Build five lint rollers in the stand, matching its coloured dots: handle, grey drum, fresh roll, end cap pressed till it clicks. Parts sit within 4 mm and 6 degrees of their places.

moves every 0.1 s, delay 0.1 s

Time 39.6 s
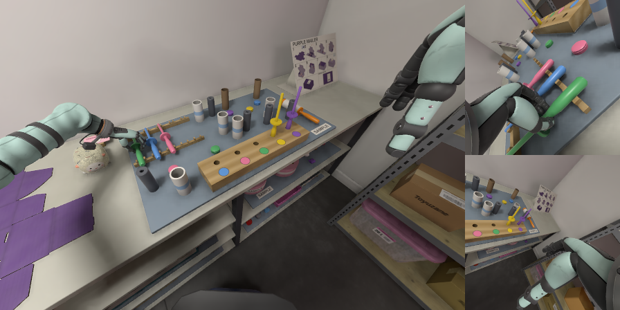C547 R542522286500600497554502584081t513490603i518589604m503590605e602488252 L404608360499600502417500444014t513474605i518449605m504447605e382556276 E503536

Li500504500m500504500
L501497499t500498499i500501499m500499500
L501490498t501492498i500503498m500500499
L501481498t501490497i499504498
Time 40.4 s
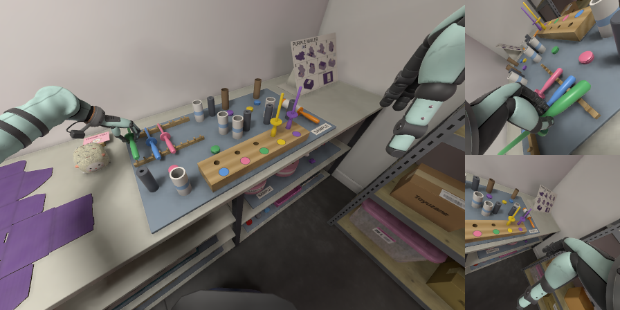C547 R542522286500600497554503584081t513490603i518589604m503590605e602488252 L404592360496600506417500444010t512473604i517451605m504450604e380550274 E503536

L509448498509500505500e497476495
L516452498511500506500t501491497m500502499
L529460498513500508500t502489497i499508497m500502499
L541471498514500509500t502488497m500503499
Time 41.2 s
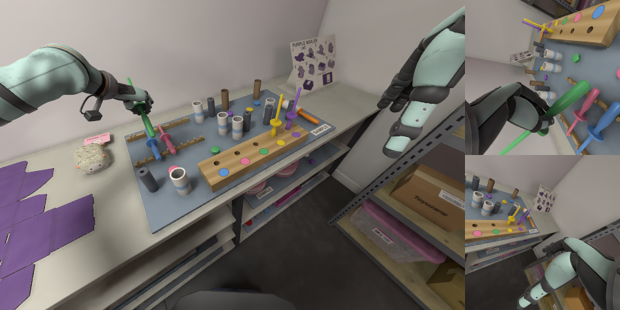C547 R542523286500600497554503584081t513490603i518589604m503590605e602488253 L430565361473587541417501444009t512472604i518452606m504451605e379537272 E503536

L555501499515500509500
L555502499515500509500
L554502499515500509500
L554502499515500509500
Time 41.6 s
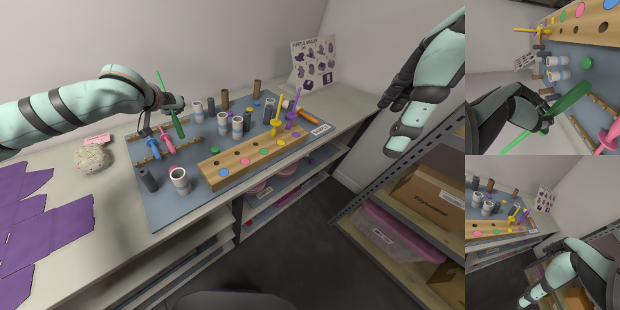C547 R542523286500600497554503584081t513490603i518589604m503590605e602488253 L454566362462571559417502444008t513472604i518452606m504451605e387541283 E503536

L554502498515501509500
L554502498515501508500e544513528
L554502499515500509500e549512526
L554503499515500509500e552514522
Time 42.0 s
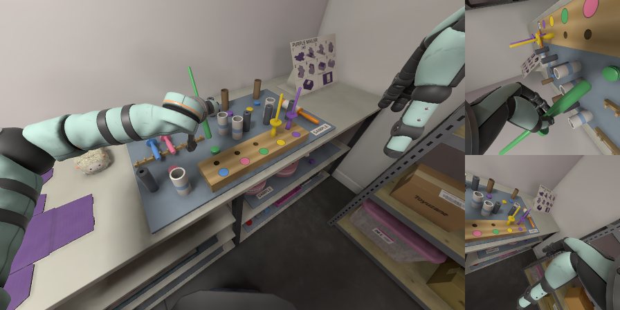C547 R542522286500600497554503584081t513490603i518589604m503590605e602488253 L478567362454550573417503445008t513472604i518452606m504451605e405546297 E503536

L553504499515500509500e553515517
L553504499515500509500e554513512
L552506499515501509500e555512507
L551508499514501509500e554511502
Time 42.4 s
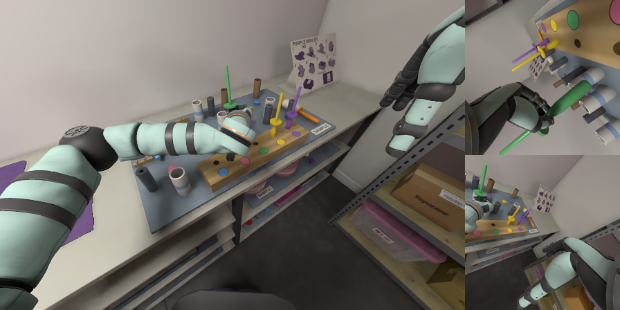C547 R542522286500600497554503584081t513490603i518589604m503590605e601488252 L502568362448525582416504446008t513472604i518452606m504451605e429552305 E503536

L546513499513500508500e551511498
L539518500511500507500e545511495
L524518500507501505500
L509516500503501502500
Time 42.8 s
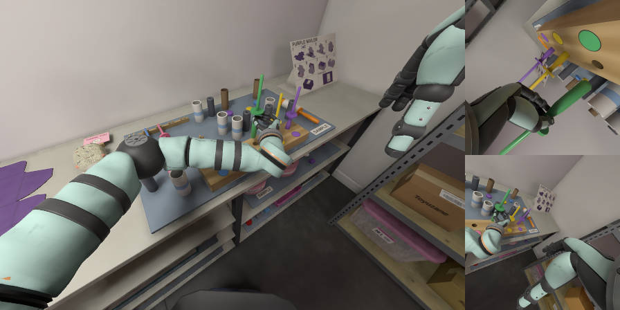C547 R542522286499600497554503584081t513490603i518589604m503590605e601488252 L521574362446504584416504446008t513472604i518452606m504451605e451557304 E503536

L500509500
hold
hold
hold
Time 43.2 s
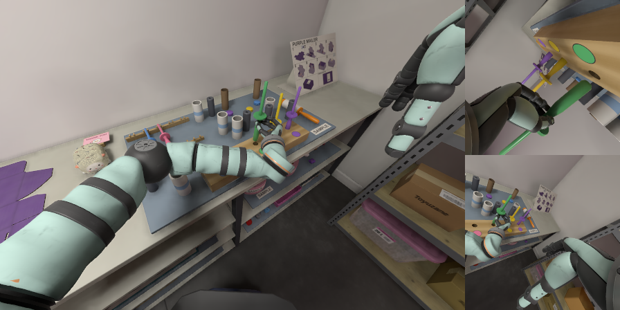C547 R542522286500600497554503584081t513490603i518589604m503590605e601488252 L522577363447502585415504447008t513472604i518452606m504451605e455560303 E503536

hold
hold
hold
L497499499
L496499499
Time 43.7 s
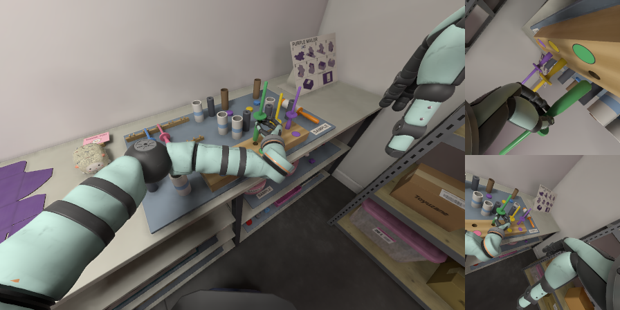C547 R542522286499600497554503584081t513490603i518589604m503590605e601488252 L522577363447502585415504447008t513472604i518452606m504451605e455560303 E503536

hold
hold
L499501499500500498500
L499504499500500497500
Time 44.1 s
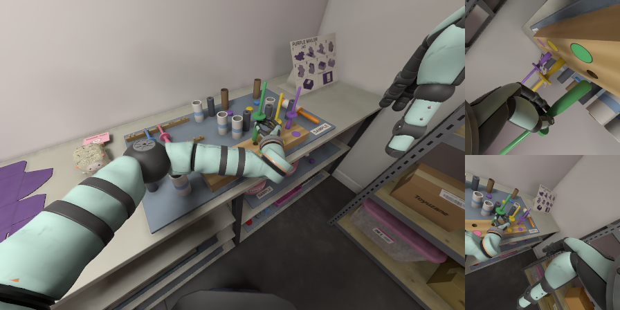C547 R542522286499600497554503584081t513490603i518589604m503590605e601488252 L522578363447502585415504447008t513472604i518452606m504451605e454560303 E503536

L499505498500500497500
L499505498500500498500
L499505499
L499505499500500499500t503488496i499510496m500504498
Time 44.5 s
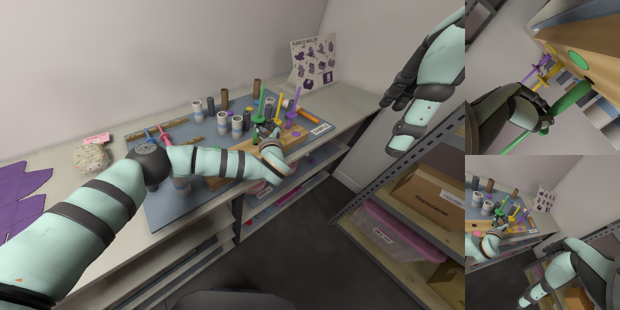C547 R542522286499600497554503584081t513490603i518589604m503590605e601488252 L521580363447504585416507447008t513472604i518452606m504451605e454562303 E503536

L499507498
L499510498
L499515499
L498518499e504507498
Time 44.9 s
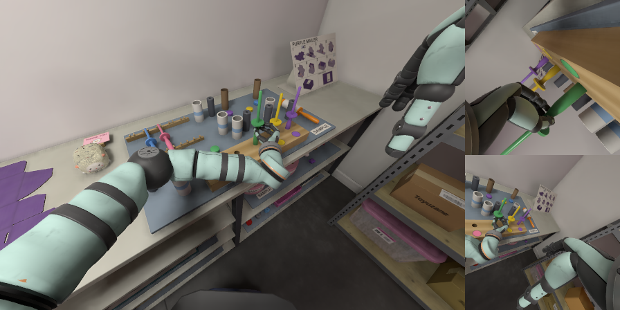C547 R542522286499600497554503584081t513490603i518589604m503590605e601488252 L522585363447505585416508447009t513473605i518452606m504451604e454565302 E503536

L498515499
L499509499
L499504499
hold
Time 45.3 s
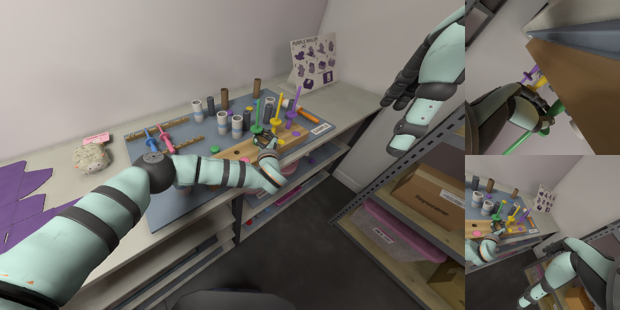C547 R542522286499600497554503584081t513490603i518589604m503590605e601488252 L521591362447505585416508447009t513473605i518452606m504451604e455567301 E503536

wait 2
L499499499t502490497i499507497m500503499
Lt501497499i500502499m500501499
L499498499t500501500i500499500m500499500
L500498498t500501500i500499500m500499500
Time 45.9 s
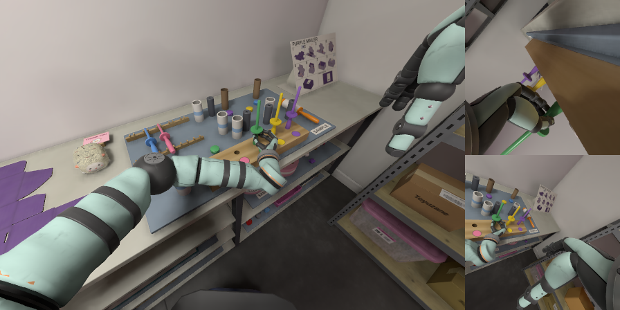C547 R542522286499600497554503584081t513490603i518589604m503590605e601488253 L521592363447505585416508447009t513473604i518452605m504451605e456567301 E503536

L503498493t500502500i500498500m500498500
L506497487t500502500i500498500m500497500
L508491483t501505500i500493500m500494500
L508485483498500499500i500492500m500493501
